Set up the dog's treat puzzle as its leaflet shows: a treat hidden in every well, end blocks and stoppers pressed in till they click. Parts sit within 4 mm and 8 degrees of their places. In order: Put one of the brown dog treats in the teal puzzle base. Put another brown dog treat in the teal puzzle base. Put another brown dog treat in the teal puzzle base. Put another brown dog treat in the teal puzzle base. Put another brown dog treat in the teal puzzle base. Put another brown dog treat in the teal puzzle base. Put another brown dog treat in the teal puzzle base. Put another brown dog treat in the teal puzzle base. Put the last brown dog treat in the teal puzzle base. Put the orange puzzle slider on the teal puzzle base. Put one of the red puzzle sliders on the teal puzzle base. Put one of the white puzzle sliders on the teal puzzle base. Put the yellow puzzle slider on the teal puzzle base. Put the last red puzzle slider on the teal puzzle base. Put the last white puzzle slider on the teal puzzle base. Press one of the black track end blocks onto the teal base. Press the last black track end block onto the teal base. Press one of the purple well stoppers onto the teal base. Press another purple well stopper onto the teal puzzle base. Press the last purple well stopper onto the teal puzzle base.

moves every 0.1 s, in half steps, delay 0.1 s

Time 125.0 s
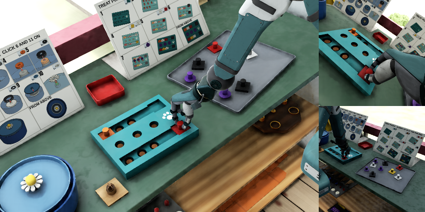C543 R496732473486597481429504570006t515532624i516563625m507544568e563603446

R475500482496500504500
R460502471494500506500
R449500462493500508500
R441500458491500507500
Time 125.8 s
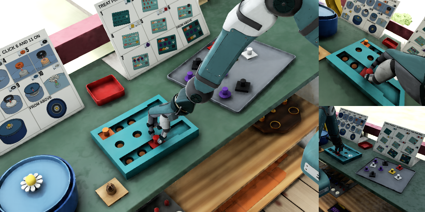C543 R474732457477593472429504570006t515532624i516562625m507544568e554609439

R437500453491500509500
R439500456493500510500
R445500460493500510500
R458500469493500508500
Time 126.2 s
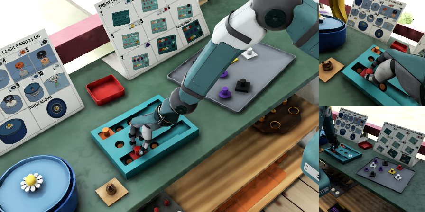C543 R462732448472590467429504570006t515532624i516562625m507544568e550613436

R472500478
R485500487498500502500
Rt501504499i500497499
Rt500501500i500499500
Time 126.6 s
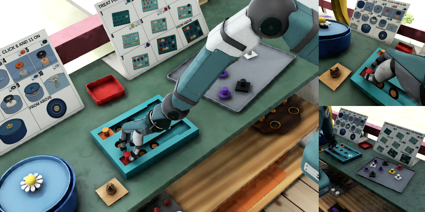C543 R456732444470589465429504570006t515531625i515563625m507544568e547616434

Rt500499500i500501500
Rt500496500i500503500
Rt500495500i500505500
Rt500494500i500506500m500500502
Rt500496500i500504500m500499503
Rm500499504
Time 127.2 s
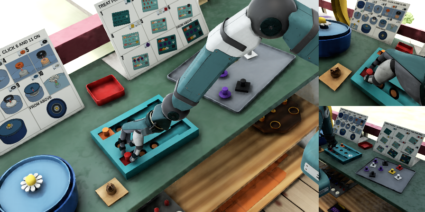C543 R456732444470589465429504570015t515526625i516568625m507544569e548616434

hold
Rm499500502
Rm499501502
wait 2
R513480515500504500500
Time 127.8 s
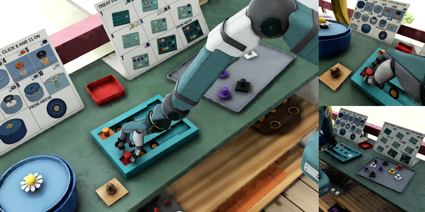C543 R456732444470589465429504570016t515525624i516569625m506543574e548616434

R528464532500506500500
R548470554500510500500
R563484571502514498500
R568494581504512496500
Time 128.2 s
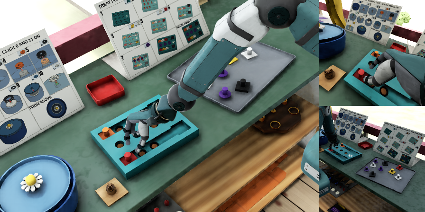C543 R462727451468588466432503573017t515525624i516569625m506544574e552611436

R570498583507508492500t500498500i499501500
R570498583509506489500
R570498583511502487500
R570500585511500485500
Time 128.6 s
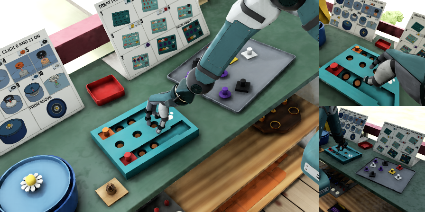C543 R477726468470591473438503578018t515523624i515570625m506544574e559605443

R570500585511498485500
R568498585513496485500
R570498585515494483500
R570500583515492483500
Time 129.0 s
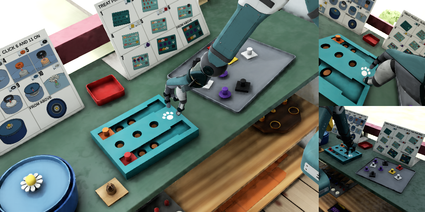C543 R492726487481596482437502578019t515523624i515570625m506544574e566603450

R570500583515492483500
R570498585515490483500
R570498585515490483500
R572500585517490485500
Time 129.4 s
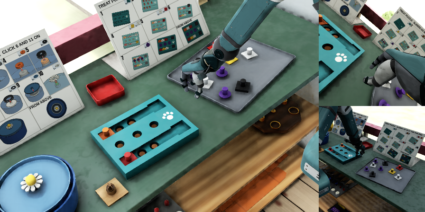C543 R510726507496600493432502573019t515523624i515570625m506544574e574601459

R572500583517490485500
R572500583515492485500
R572500583515494487500
R572500583515496489500
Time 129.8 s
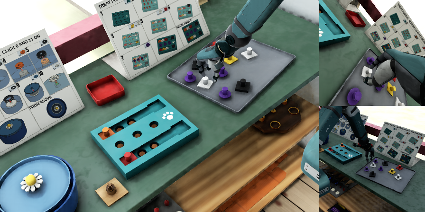C543 R525726526507600505427501569019t515523624i515570625m506544574e580602466

R572500583513498489500
R574500583511500489500
R574500585511504491500
R574500585508510495500
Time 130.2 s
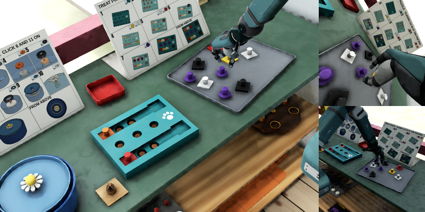C543 R541726544515598515427501568019t515523624i515570625m506544574e586605473

R574500583504514496500
R572502581502516498500
R567506577502516500500
R552514558502512500500
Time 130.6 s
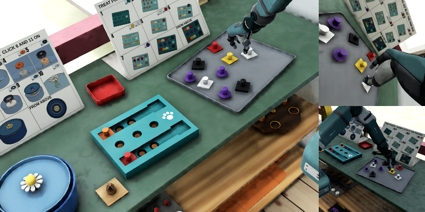C543 R556726562518597515435500576019t515523624i515570625m506544574e592610481

R534520534500508500500
R517514515
R508504507
hold
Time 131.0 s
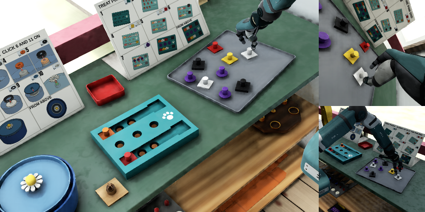C543 R562729568519597514438501579019t515523624i515570625m506544574e593613484

hold
hold
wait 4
R502514500
R506528502
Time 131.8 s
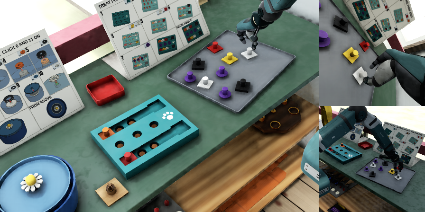C543 R562729569519597515439500579019t515523624i515570625m506544574e594613484

R506528504500502500500
R504522504
hold
R502504500
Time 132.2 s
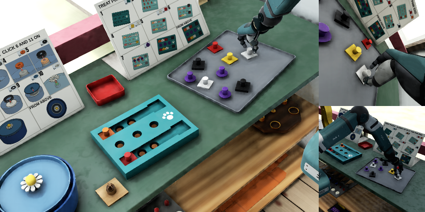C543 R563735569519597514439501579019t515523624i515570625m506544574e593617487

hold
Rt500506500i500495500
hold
Ri500495500
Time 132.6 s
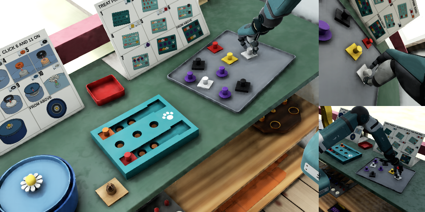C543 R564736569519597514439500579015t515526625i515568625m506544574e593617487

Rt500505500i500495500
Rt500504500i500495500
Rt500504500i500494500
Rt500502499i500497499
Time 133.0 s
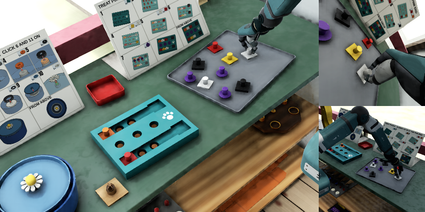C543 R564736569519597514439500579008t515530625i515564626m506544574e593617487

Rt501504498i501496498m500500498
Rt501507498i501494498m500500497
hold
Rt500506499m500500497
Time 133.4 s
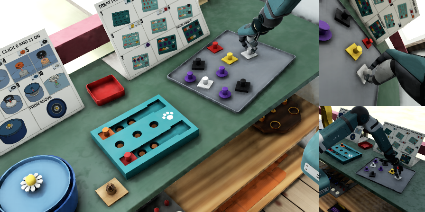C543 R564736569519597514439500579007t515531624i516562625m506544572e593617487

hold
hold
R500498502495512508500
R502498502491522515500
R504500502491526517500
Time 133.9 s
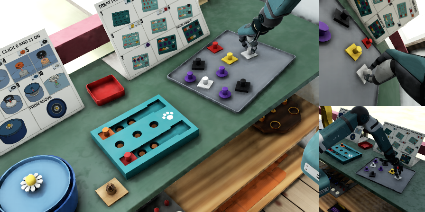C543 R564735569516598511444500583007t515530624i515562625m506544570e594617487

R504500502491526517500
R502500502491528517500
R504500502491528517500
R504500502493528520500
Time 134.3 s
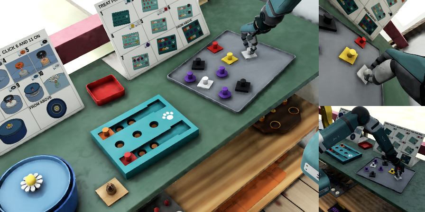C543 R564735569506600503460500592007t515531624i515562625m506544570e594617487

R504500502495528520500
R504500500497528520500
R504500500497528520500
R504500498497526520500
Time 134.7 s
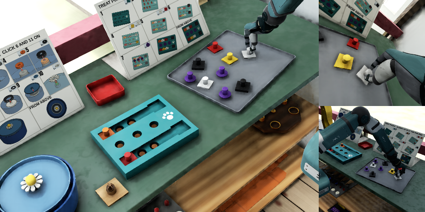C543 R564735570491600498481500598007t515531624i515562625m506544570e595617488

R504500498499526520500
R504500500501526520500
R504502500501524520500
R504502498501522520500
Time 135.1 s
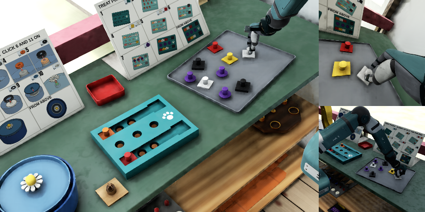C543 R564735570476597500501500600007t515531624i515562625m506544570e596617488

R504498498503520518500
R500476498
R494452494500498498500
R473442478499484490500
